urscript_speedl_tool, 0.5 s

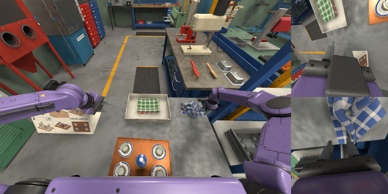R 483 674 422, 5 100 -1, -3 1 100, 44. L -222 450 308, 25 88 40, -46 47 -75, 33. Base. Head 0 50. Camera 1542, 0 77 64, 100 0 0

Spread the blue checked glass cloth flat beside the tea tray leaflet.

speedl(in_tool([0.001, 0.001, 0.000, 0.00, 0.00, 0.00]), a=5) # right
rq_move(136) # right
speedl(in_tool([-0.001, 0.001, -0.001, 0.01, 0.00, 0.00]), a=5) # left
rq_move(165) # left
set_base([0.000, 0.000, 0.000])
set_head([0.00, 0.00])
